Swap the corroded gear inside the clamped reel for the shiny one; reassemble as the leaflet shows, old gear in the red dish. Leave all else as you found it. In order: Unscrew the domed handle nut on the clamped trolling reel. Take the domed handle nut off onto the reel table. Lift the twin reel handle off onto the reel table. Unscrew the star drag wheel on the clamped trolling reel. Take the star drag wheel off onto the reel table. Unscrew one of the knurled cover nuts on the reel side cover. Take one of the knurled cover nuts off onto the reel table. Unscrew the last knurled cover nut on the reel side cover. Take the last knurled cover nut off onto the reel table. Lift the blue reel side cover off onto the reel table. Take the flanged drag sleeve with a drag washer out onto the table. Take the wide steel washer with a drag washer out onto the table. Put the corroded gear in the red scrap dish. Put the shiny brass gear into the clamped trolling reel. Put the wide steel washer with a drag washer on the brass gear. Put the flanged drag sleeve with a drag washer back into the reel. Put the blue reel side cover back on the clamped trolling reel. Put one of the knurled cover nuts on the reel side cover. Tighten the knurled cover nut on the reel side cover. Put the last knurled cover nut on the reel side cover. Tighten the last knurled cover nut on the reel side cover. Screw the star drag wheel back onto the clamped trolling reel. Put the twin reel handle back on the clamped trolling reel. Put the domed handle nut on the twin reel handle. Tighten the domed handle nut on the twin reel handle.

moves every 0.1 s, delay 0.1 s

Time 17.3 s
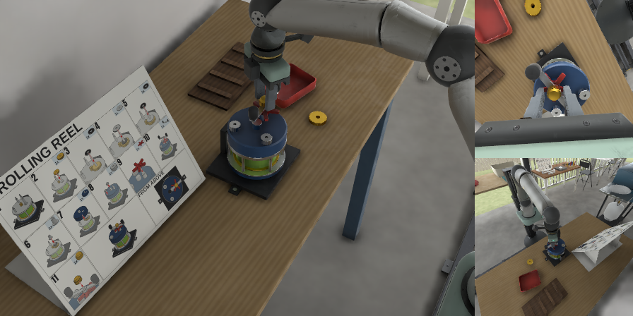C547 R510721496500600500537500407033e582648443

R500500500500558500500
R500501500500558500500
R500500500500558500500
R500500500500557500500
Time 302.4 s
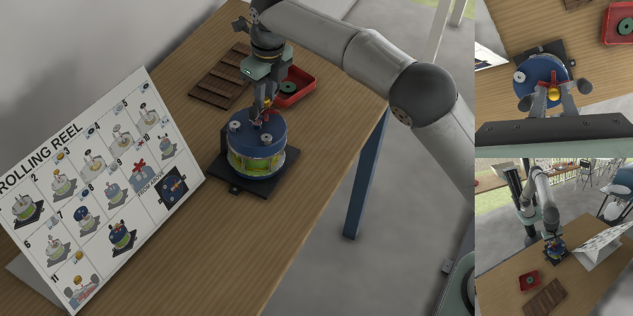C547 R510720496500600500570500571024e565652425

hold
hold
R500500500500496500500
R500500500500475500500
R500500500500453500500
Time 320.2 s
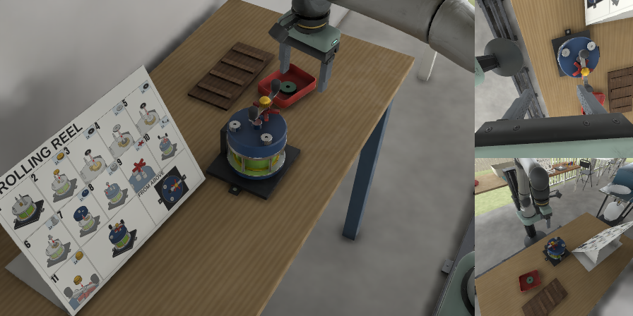C547 R527693482500600500423500563080e591634418

hold
hold
hold
hold
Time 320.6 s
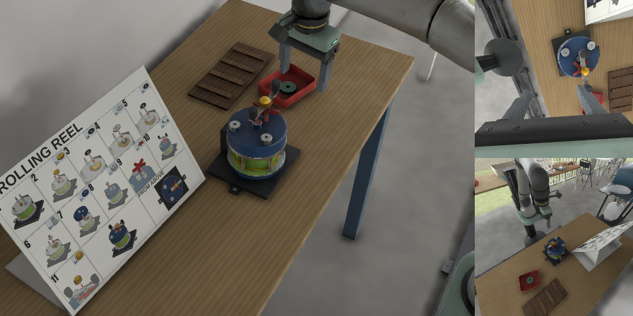C547 R527693482500600500423500564080e591634418

hold
hold
hold
hold
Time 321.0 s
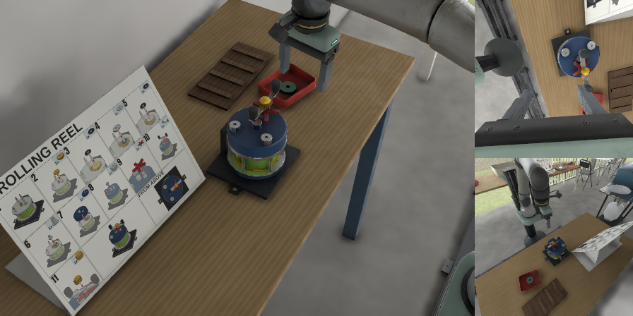C547 R527693482500600500423500564080e591634418

done
